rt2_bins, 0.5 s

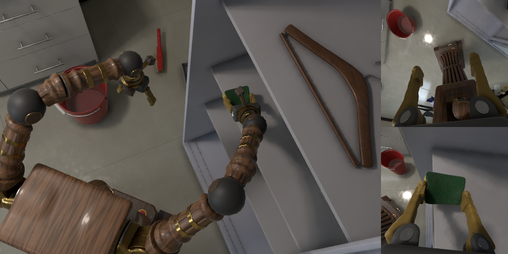R 607 -323 973, 62 35 -70, 51 -86 2, 74. L 468 -5 1026, 0 0 -100, 0 -100 0, 100. Camera -15 -337 2291, 33 9 -94, 37 -93 4

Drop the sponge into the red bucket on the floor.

0 115 196 123 170 104 174 69 151 135 112 85 134 118 52
